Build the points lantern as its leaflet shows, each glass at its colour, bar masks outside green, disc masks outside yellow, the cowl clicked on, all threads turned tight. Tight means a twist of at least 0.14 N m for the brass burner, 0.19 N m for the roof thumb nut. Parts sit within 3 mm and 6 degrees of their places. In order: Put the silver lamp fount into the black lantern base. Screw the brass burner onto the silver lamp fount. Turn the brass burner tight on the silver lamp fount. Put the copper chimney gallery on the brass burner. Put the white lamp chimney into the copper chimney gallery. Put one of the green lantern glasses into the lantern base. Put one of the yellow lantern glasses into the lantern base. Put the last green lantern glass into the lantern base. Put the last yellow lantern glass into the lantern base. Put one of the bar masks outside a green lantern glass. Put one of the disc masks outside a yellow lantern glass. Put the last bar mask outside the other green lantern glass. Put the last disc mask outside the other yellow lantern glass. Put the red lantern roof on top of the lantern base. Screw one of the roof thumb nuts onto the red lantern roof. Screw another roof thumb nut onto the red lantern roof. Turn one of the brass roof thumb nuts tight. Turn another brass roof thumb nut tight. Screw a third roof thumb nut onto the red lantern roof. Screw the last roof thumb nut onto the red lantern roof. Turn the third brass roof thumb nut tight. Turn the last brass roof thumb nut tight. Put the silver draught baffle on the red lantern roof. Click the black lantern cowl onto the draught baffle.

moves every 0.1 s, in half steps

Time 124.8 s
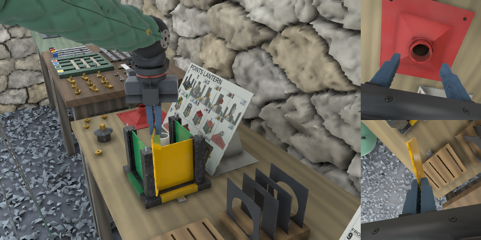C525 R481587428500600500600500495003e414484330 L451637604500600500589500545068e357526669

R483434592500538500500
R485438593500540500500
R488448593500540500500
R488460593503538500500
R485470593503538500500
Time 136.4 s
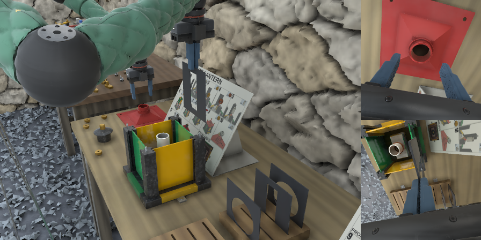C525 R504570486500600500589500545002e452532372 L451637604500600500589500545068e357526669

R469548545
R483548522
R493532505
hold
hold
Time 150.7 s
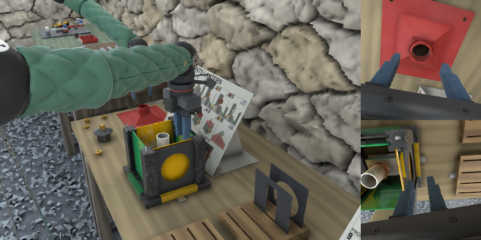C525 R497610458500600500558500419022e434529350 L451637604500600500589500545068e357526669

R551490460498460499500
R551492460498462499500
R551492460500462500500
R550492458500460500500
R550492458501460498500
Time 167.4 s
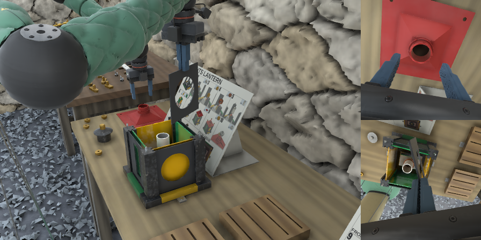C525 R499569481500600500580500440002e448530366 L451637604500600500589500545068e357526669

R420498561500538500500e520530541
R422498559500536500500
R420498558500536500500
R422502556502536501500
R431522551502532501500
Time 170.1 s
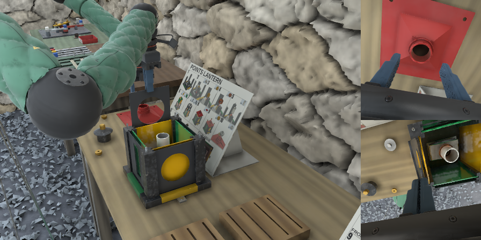C525 R471594502500600500544500410002e448549378 L451637604500600500589500545068e357526669

R497588500 L497514500
R497590500 L497528500
R497580500 L497540500
R497564500 L497544500e520526480
R497544500e498514511 L497542500
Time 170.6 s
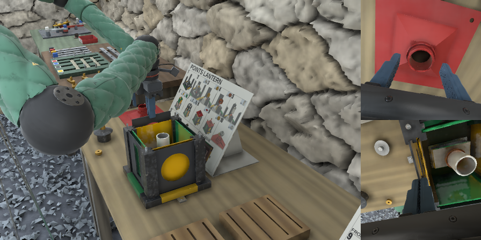C525 R471616502500600500544500410002e444556379 L451647604500600500589500545068e358530667

R497526500 L497532500
R497512500 L499518502
R496512502 L497510500
R497504500 L497502500
hold
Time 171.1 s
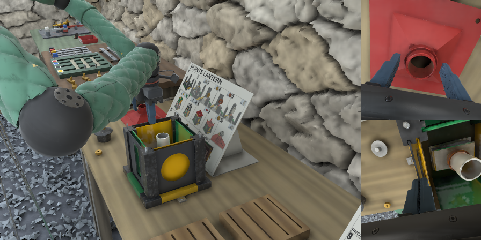C525 R471619502500600500544500410002e443557379 L451651604500600500589500545068e359533665

R497498500500500500520 L497498500500500500460
L497498500500500500460
L497496500500500500460
L497496500500500500460
L499496502500500500460
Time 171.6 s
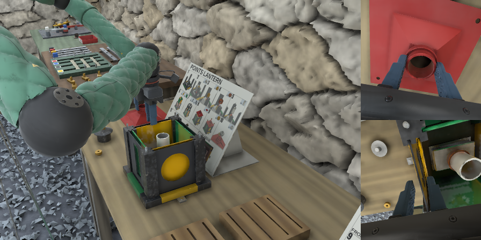C525 R471619502500600500544500410022e443557379 L451651604500600500589500545047e359533665

L499496502500500500490
R496496499 L497494500500500500490
R492482491500496500500 L498476499500500500490
R486466480500490500500 L498450499
R474456456500478500500 L500416497
R463460436500468500500 L497392495
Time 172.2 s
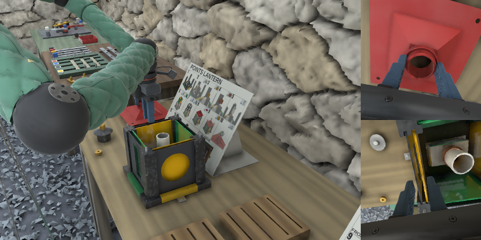C525 R469614497500600500551500414022e442553373 L452642604500600501589500545047e358529667

R457468422500464500500 L499380489
R455480421500464500523 L499380489
R457488422500462500500 L502382489e508446509
R458490423500462500500 L503386484e510448506
R457492422499462502500 L509398463e527456494
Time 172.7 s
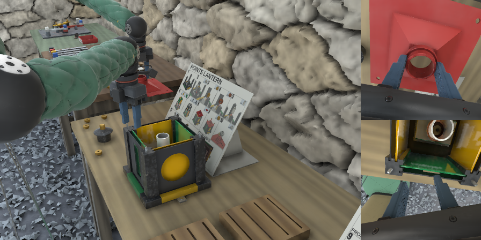C525 R458609477501600500577500437045e434535354 L452612600500600501589500545047e357514672

R455494421499462502500 L514416438
R456494419500464500500 L521444412
R458494421500464500500 L524470396
R457492422500462500500 L525484392
R455492424499462502500 L524486391e581508438
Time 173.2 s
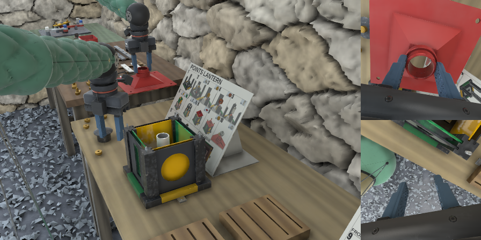C525 R447608455500600500594500467045e423513338 L458600577500600501589500545047e371510663

R455492424499464502500 L524488391
R458492426500466500500 L524486391
R465494437500470500500 L524486391
R473494458500478500500 L524486394
R484496478 L525488389
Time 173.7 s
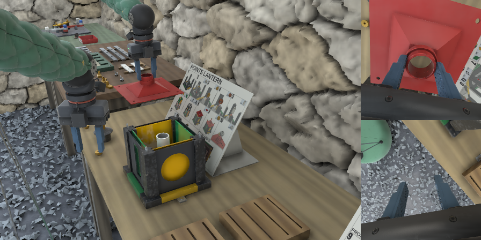C525 R437607438500600500600500495045e414492330 L465598548500600501589500545047e390513646

L525488389
L525490392498502499500e565506413
L524490394
L524490391
L522492389
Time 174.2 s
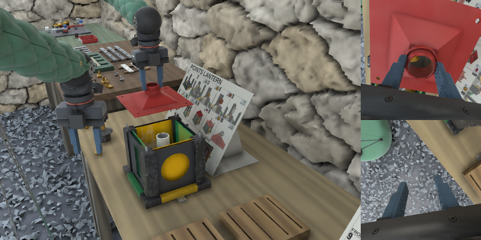C525 R437607437500600500600500496045e414491330 L472596518500600500590500544047e406514623

L523494392
L521496394
L523500392
L522506399
L517508419
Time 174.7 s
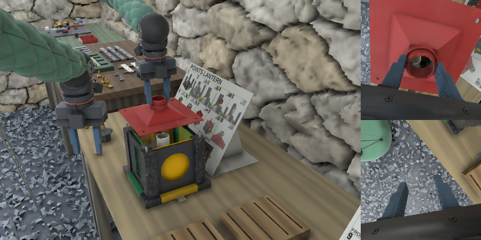C525 R437607437500600500600500496045e414491330 L479598490500600500590500544047e417518598

L511506448
R496496502 L503500479
L498496496
hold
L496494502
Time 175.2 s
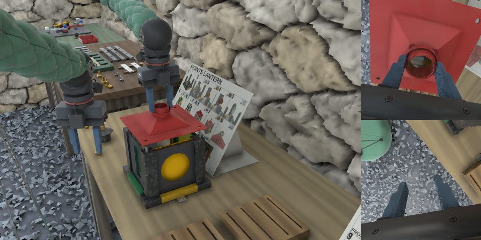C525 R437607437500600500600500496045e414491330 L481599483500600500590500544047e419519592

L497496500
L497506500
L497514500
L496516502
L496514502
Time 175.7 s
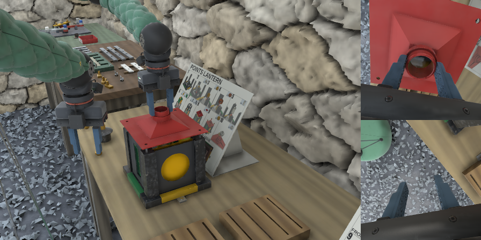C525 R437607437500600500600500496045e414491330 L481603482500600500590500544047e419521591

L496512502
L496512502
L496512502
L497510500
hold
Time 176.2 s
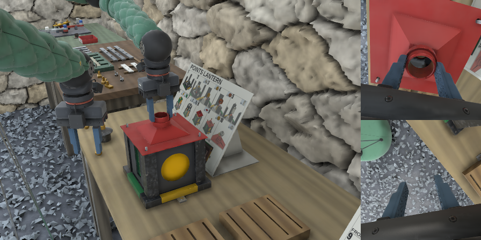C525 R437607437500600500600500496045e414491330 L481607483500600500590500544047e419523590

hold
hold
R490502521500496500500 L497498503500500500513
R483508544500492500500
R474518573500488500500
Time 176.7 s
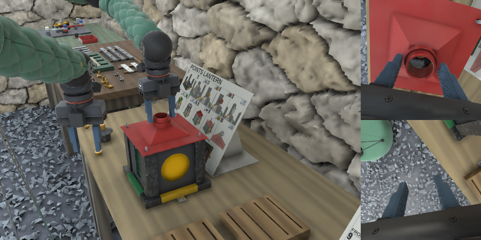C525 R435609443500600500600500500045e416496331 L481607483500600500590500544060e419523590

R468524594500486500500 L497498500
R464526604500484500500
R463526606498484499500e547636568 L497494500
R462526607498484499500 L496476502
R463524603501484498500 L495456509500498500500
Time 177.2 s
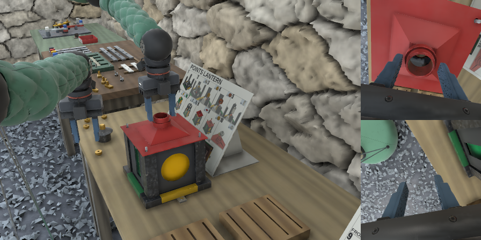C525 R426616471500600500599500514045e427532346 L481605483500600500590500544060e419522590

R460526603500484500500 L491442532500494500500
R462526605500484500500 L487440560500490500500
R463526609500482500500 L482464588500486500500
R462528607500482500500 L480490605500484500485
R463528606501484498500 L480510610500484500500
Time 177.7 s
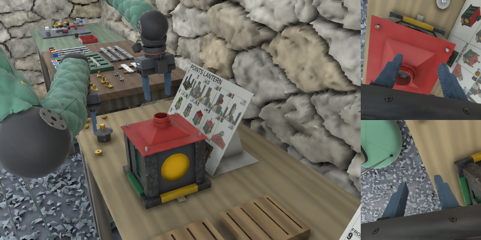C525 R417624498500600500596500529045e434562372 L477597503500600500584500554060e414516607

R462526605501484498500e520574608 L482512609500482500500
R463526606500484500500 L479514609500482500500
R464526604500484500500 L477514608502482501500
R463526603500484500500 L477514608502482501500
R463526603501482498500 L479512606500482500500
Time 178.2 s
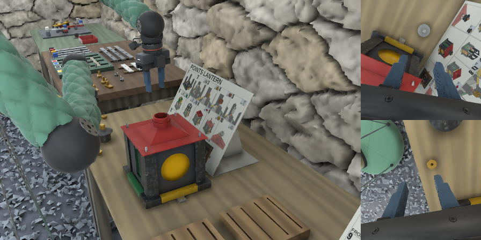C525 R408632527500600500590500543045e438581402 L473601532500600500574500567045e402517630

R463526603501482498500 L480512608500484500500
R463526603500484500500 L480512608500484500500
R463524603500484500500 L480512608500482500500
R464524604500484500500 L480512608500482500500
R463526603501484498500 L482512606500484500500
